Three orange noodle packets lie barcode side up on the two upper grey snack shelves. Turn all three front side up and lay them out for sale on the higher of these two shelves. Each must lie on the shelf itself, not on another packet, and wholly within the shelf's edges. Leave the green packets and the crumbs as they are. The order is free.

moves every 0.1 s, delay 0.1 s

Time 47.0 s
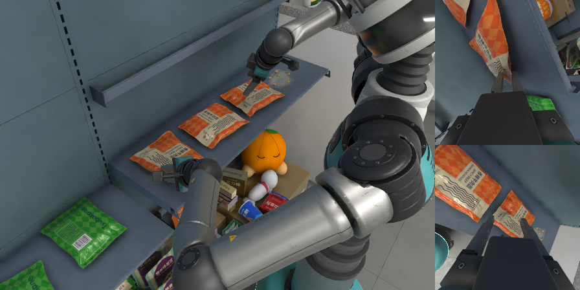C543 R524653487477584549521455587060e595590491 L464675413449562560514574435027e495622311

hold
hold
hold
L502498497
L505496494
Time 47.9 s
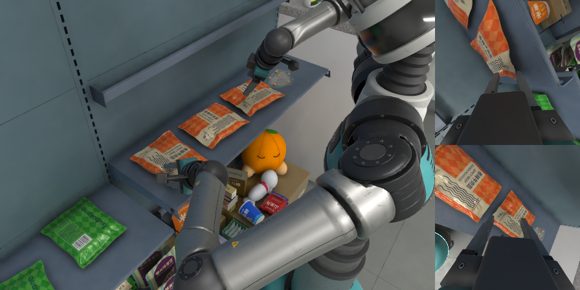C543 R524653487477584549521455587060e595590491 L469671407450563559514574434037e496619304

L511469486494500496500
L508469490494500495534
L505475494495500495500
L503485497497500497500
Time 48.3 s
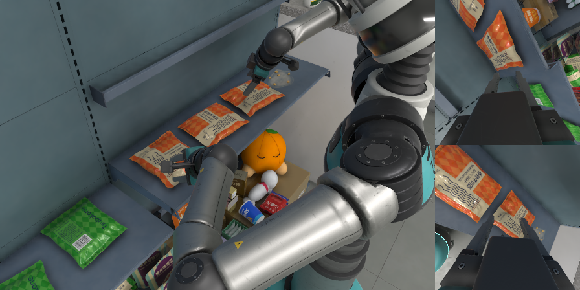C543 R524653487477584549522455587060e595590491 L473658401453570554518568429045e494609302

L502494499498500499500
hold
hold
hold
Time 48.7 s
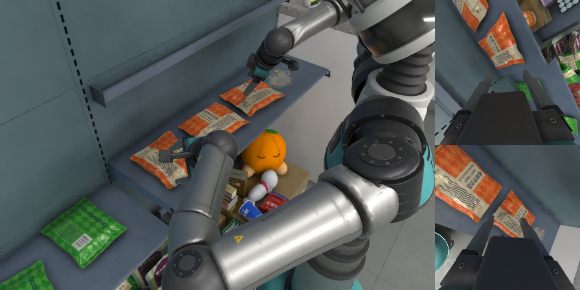C543 R524653487477584549521455587060e595590491 L474655401455572553520566427071e493608302

hold
hold
L500500500
hold
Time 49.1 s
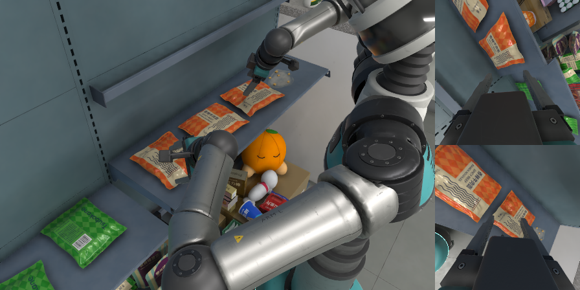C543 R524653487477584549521455587060e595590491 L474655401455572553520566427071e493608303

hold
hold
hold
hold
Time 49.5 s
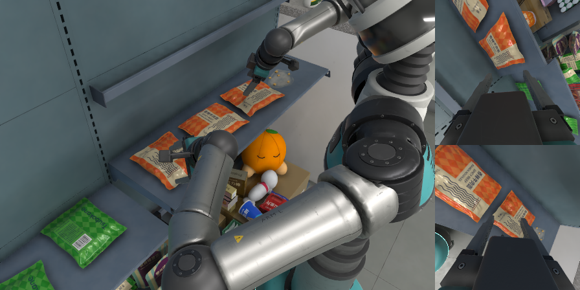C543 R524653487477584549521455587060e595590491 L474655401455572553520566427071e493608303

done
